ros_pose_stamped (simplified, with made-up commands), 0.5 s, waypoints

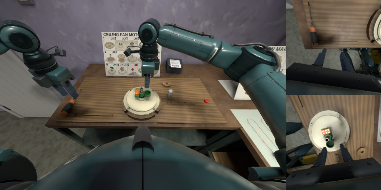R 460 -21 163, 0 1 -100, 100 -6 0, 42. L 372 302 175, 0 0 -100, -26 -96 0, 44. Base. Head 0 48. Camera 108 0 463, 67 0 -74, 0 -100 0
right_pose: {position: {x: 0.4599, y: -0.0205, z: 0.1634}, orientation: {x: -0.728, y: -0.686, z: -0.003, w: 0.003}}
right_gripper: {position: 0.0418}
left_pose: {position: {x: 0.3718, y: 0.3015, z: 0.1752}, orientation: {x: -0.991, y: 0.133, z: -0.001, w: 0.001}}
left_gripper: {position: 0.0441}
base: {forward: 0.0000, left: 0.0000, turn_left: 0.000}
head: {pan: -0.001, tilt: 0.839}

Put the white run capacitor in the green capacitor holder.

right_pose: {position: {x: 0.4948, y: -0.1621, z: 0.0997}, orientation: {x: -0.768, y: -0.641, z: -0.002, w: 0.001}}
left_pose: {position: {x: 0.3718, y: 0.3014, z: 0.1751}, orientation: {x: -0.991, y: 0.133, z: 0.000, w: 0.001}}
head: {pan: -0.002, tilt: 0.837}
